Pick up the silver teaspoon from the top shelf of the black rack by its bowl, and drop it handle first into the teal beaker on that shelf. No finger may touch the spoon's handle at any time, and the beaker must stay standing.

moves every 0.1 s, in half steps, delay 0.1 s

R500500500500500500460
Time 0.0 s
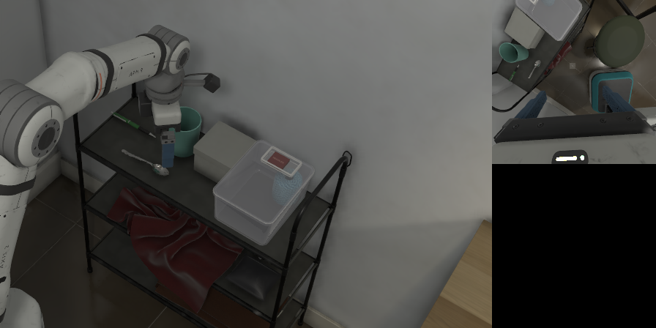C549 R488794516500600500520500402110e442705440

R497510509499504501460
R495524523500510503460
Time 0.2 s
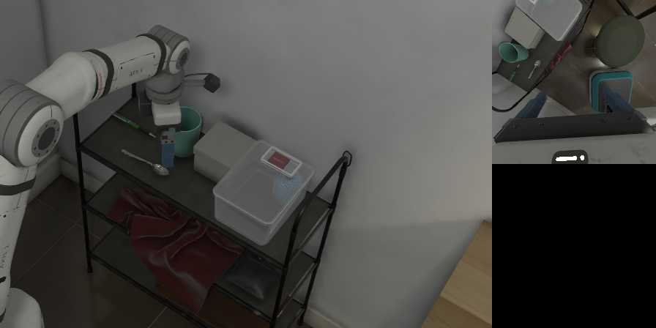C549 R488794516500600500520500402110e442705440

R492542541500518506500
R488556557499524507460
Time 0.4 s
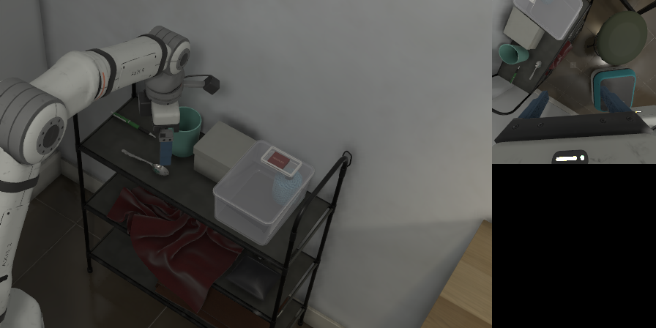C549 R487798519499600500515500401097e443706442

R485568568499526510460
R484572573500526508465
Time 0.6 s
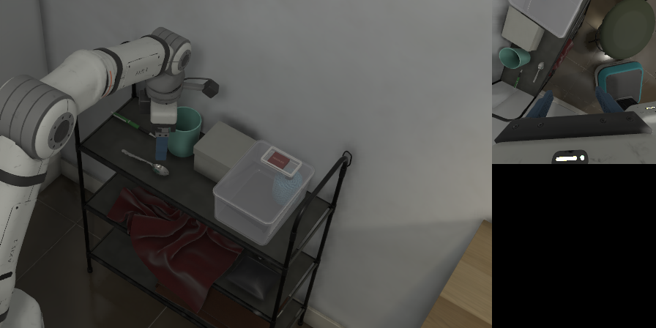C549 R485805526495600500505500400079e445710448

R484572573500526508500
R483572574502526510500
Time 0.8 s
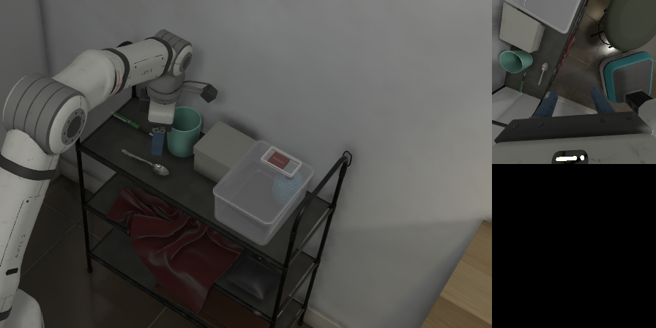C549 R484812534492600500495500400061e448716456

R484572576503526508500
R486572574503526508500
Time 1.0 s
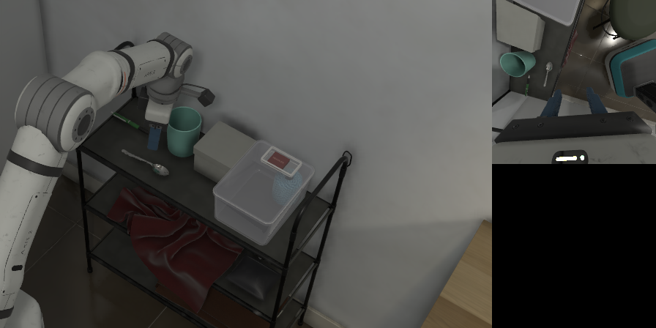C549 R482821542488599501485499401048e450723463

R484572576503528508500
R486574574503528508500
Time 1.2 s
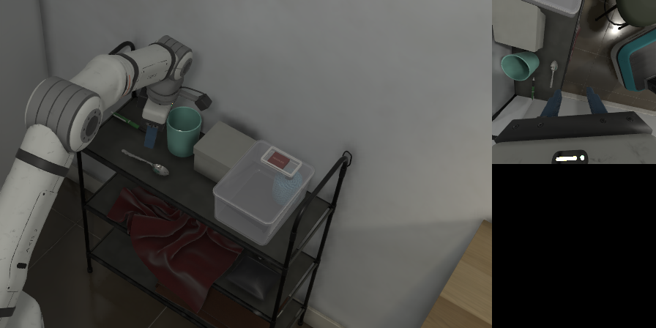C549 R480828550485599503476499403048e452731470

R486574574506528508500
R486576571506530508500
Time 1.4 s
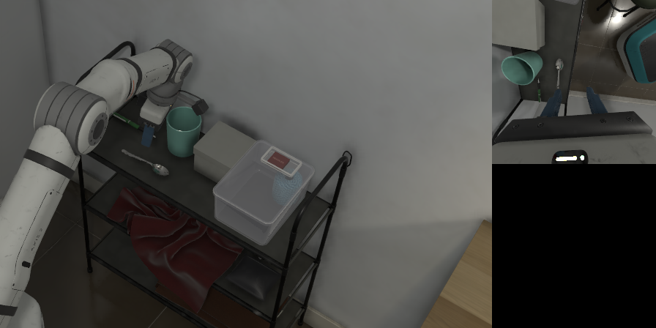C549 R479837558483598505465499406048e453739476

R488572563506530508500
R491566554506528508500
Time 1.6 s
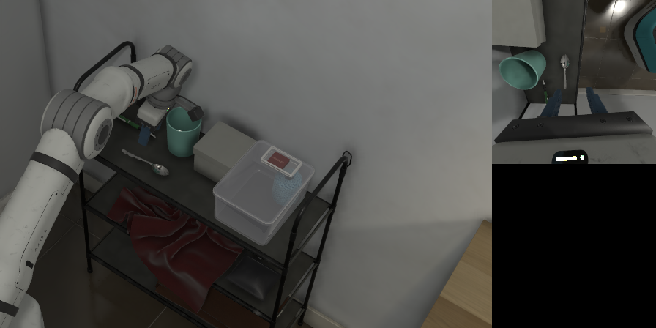C549 R477845566480598509455499411048e454748481

R493552540506520505500
R497540527
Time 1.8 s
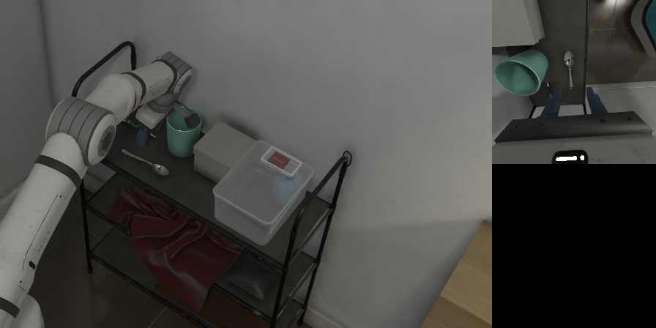C549 R476852571478597513447499415048e455756484

R498522514
hold
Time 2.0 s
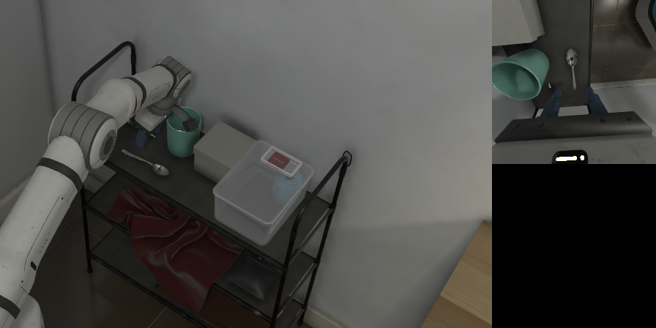C549 R476856573478597514445500416048e455760486

R500500500
hold
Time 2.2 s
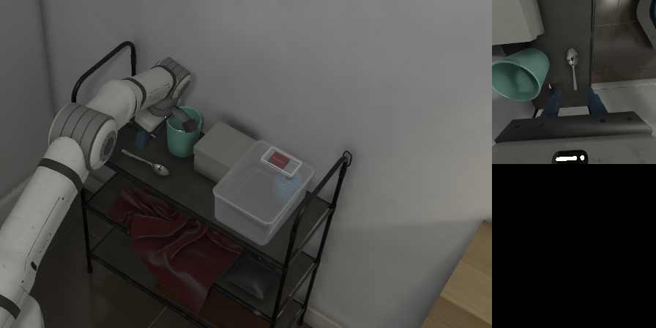C549 R475856573479597514445500416048e455762487

hold
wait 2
R501502499
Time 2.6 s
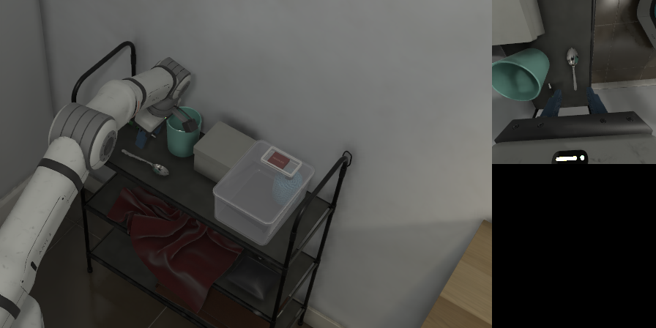C549 R476856573479597514445500416048e455761487

R510510493
R519522485
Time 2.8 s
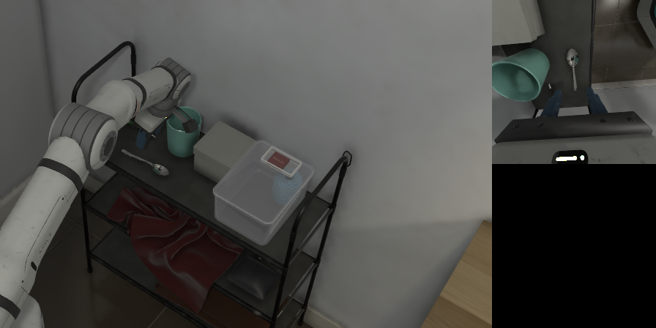C549 R476856573479597514445500416048e455761487

R528538479
R532552478
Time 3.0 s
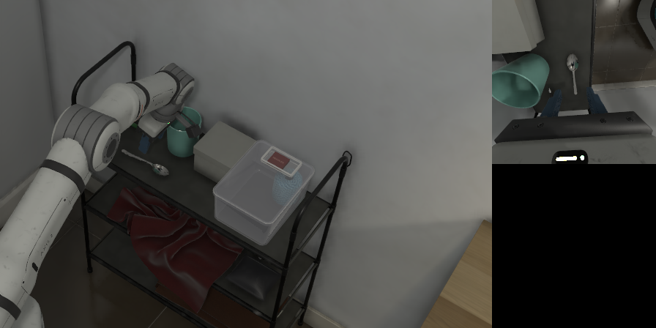C549 R478859571479597514445500416048e456762486

R526562481
R518566487
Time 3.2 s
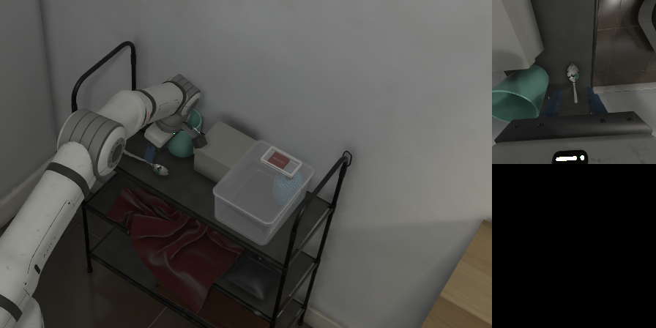C549 R482866569478597514445500416048e458764486

R510556493
R503544497
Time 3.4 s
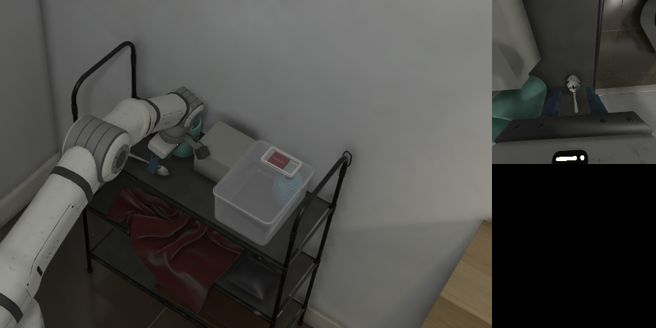C549 R483873568478597514445500416048e460769486

R499528499
R500516500
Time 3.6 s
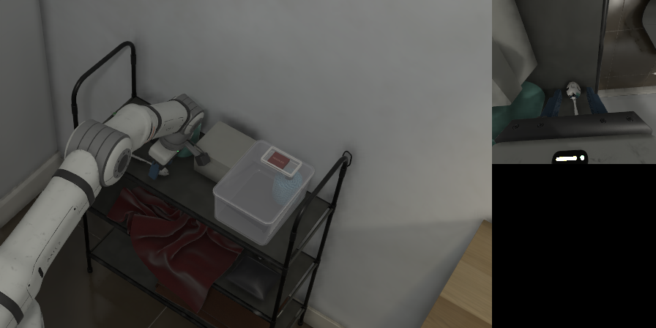C549 R483877567478597514445500416048e461772487

hold
R500502500
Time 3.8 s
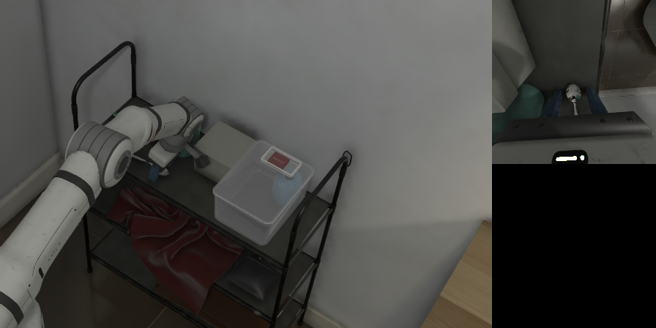C549 R483878567478597514445500416048e461773487

hold
hold
R500498500500502500460
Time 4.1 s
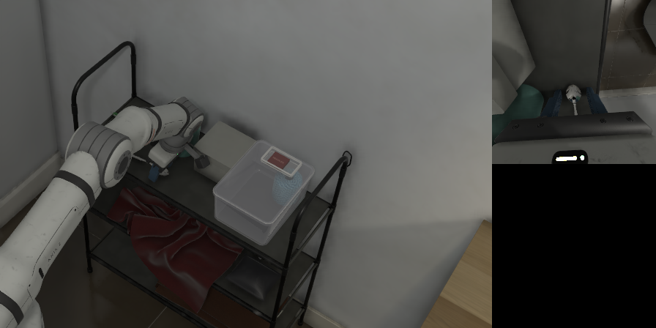C549 R483879567479597514445500416048e461774487

R500498500499502501460
R500500500500500500460
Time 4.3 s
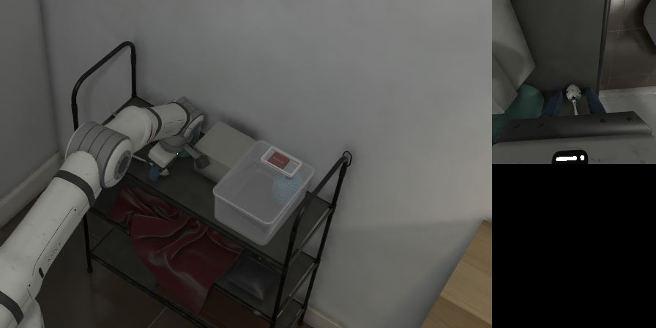C549 R483878567479597514445500417041e461773487

R500502500500498500464
hold
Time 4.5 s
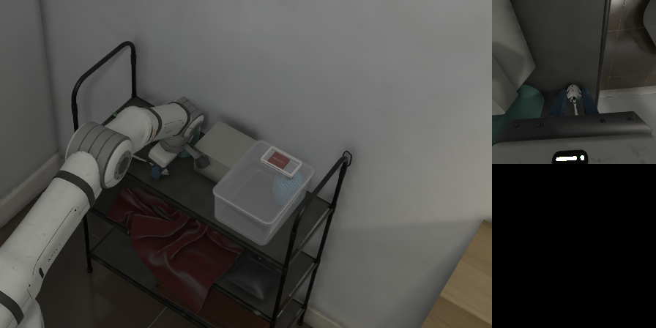C549 R484878567478597514445500417028e461774487

hold
R500492500
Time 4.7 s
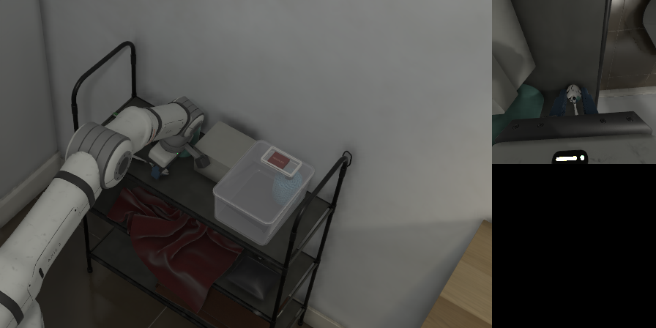C549 R483878567478597514445500416028e461774487

R500476500
R501456501
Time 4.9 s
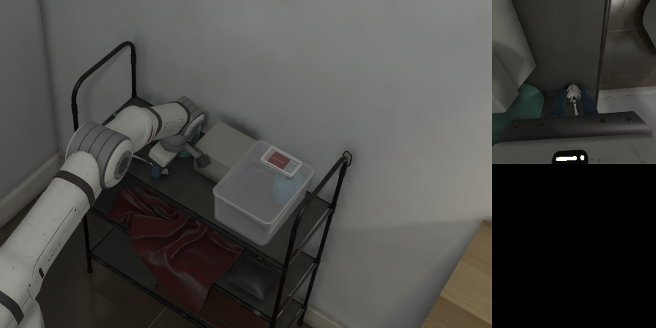C549 R484877568478597514445500416028e461774487

R504438504
R510424510498496493500
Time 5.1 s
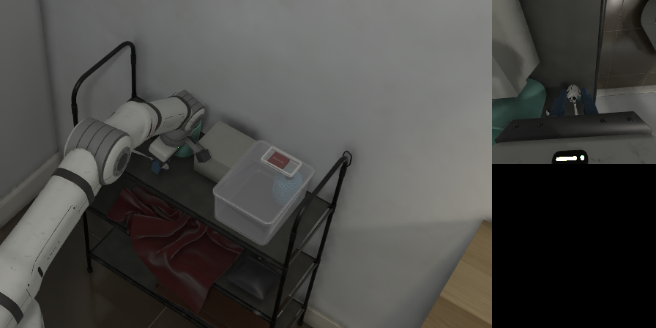C549 R484872568478597514445500416028e461771487

R516420512496490480500
R518426516495486473500
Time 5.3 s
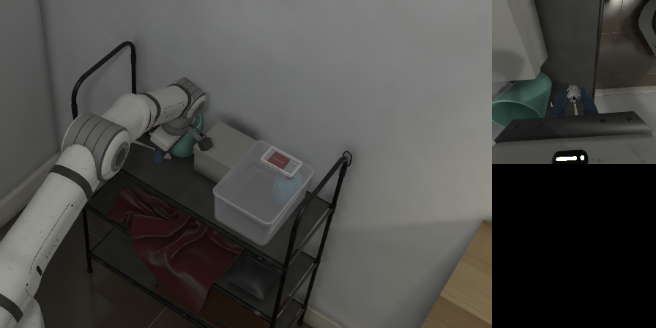C549 R485863569482597513447501415028e460766486

R519434515495484470500
R520444516493482469500
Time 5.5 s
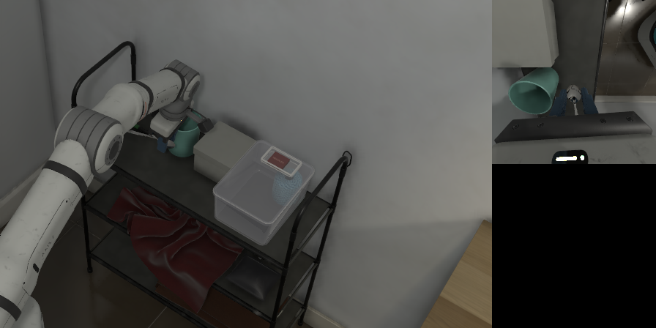C549 R487856571492599510452505412028e457763486

R522444518493482469500
R523448519493484469500
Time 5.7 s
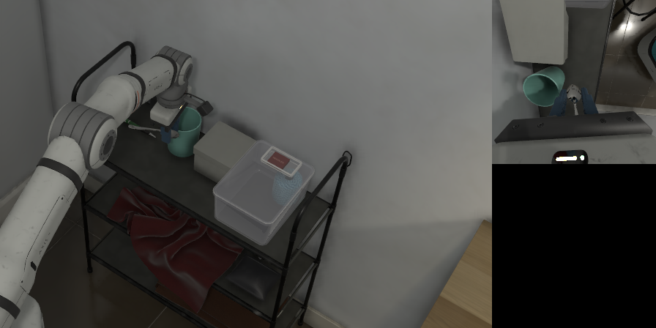C549 R489849572502600508459508409028e455761486

R523450519495484468500
R523452522495482468500
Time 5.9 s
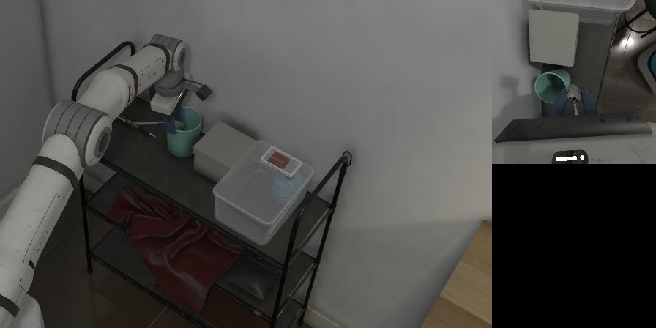C549 R492844574514599506466510407028e452760487

R525454523493482469500
R525458523493484469500
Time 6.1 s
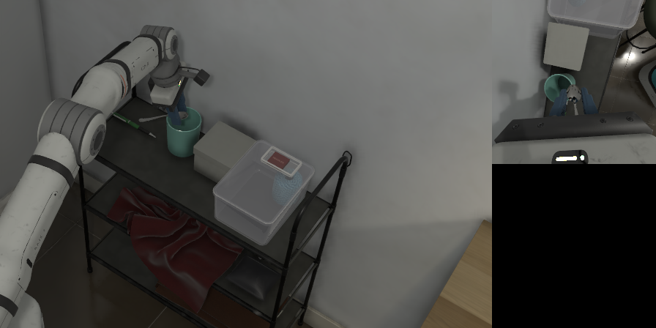C549 R495839577525597505474512404028e450760488

R525460523493484469500
R524462525495482468500
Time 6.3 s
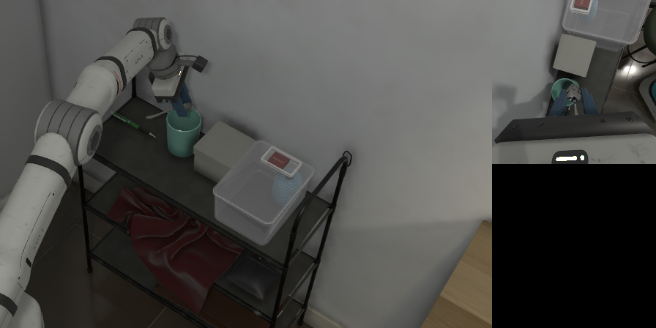C549 R497834579535593504481512403028e448762489

R525466526496482469500
R524470525495482470500
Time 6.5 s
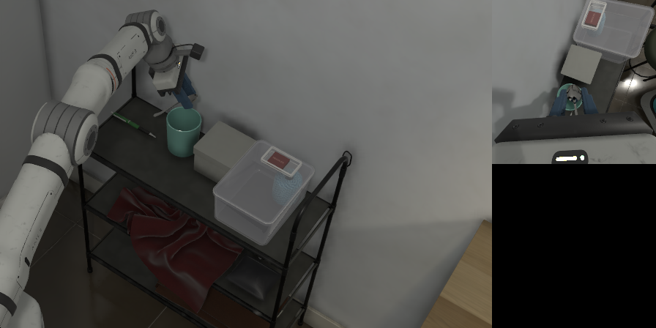C549 R500830582546589505489512401028e446764491

R524474525493484469500
R522478523495484468500
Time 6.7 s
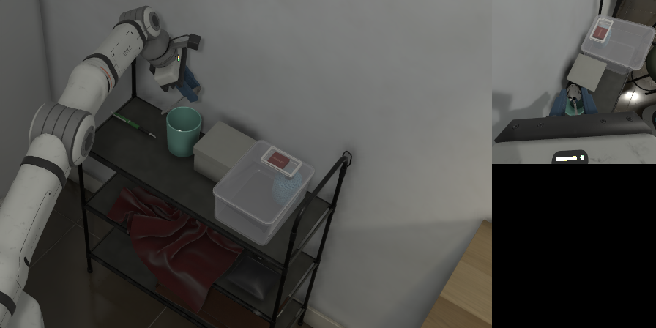C549 R503827585555583507497510401028e445766492

R521482522495482468500
R519484521496482469500
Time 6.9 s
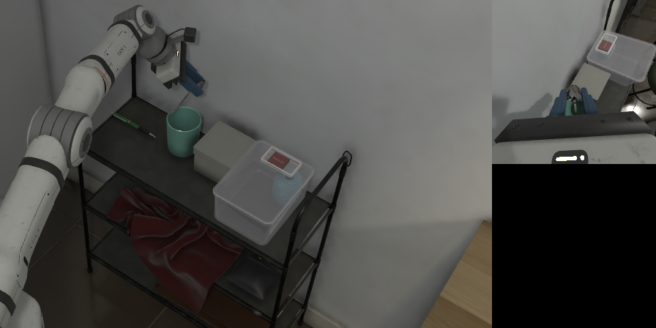C549 R505825587564576509504508400028e443769493

R519490521495482470500
R516494518493484472500
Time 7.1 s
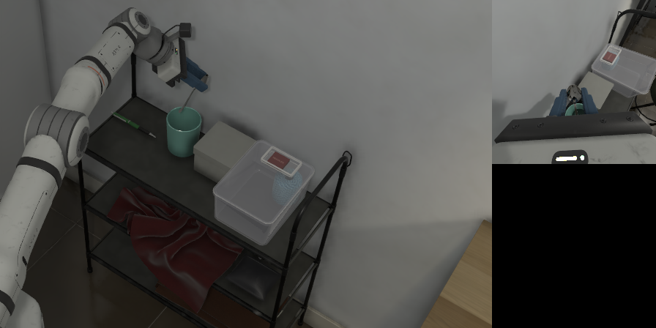C549 R507823589572569512511505401028e442769493

R512498514495488476500
R507500510498492485500
